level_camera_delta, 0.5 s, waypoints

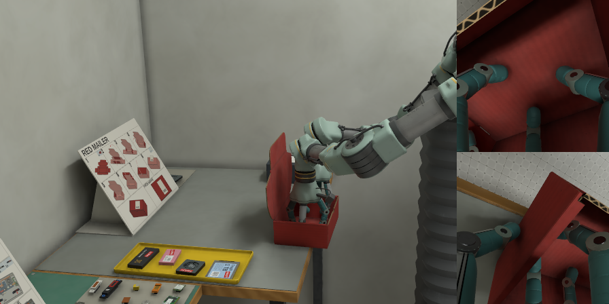R 236 705 1770, -6 99 -9, -29 -11 -95, 37, tips 0 -25 147, 24 15 147, -22 14 148. L 192 721 1654, 0 100 1, -29 1 -96, 60, tips 0 37 146, 34 -20 146, -33 -18 146. Base. Camera 1520, -1 28 96, 100 5 0

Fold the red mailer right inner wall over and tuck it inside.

R501500502500500500479t500500500i492494499m510493499 L503510496499500500508t500504501i509499501m501499501 B500500500
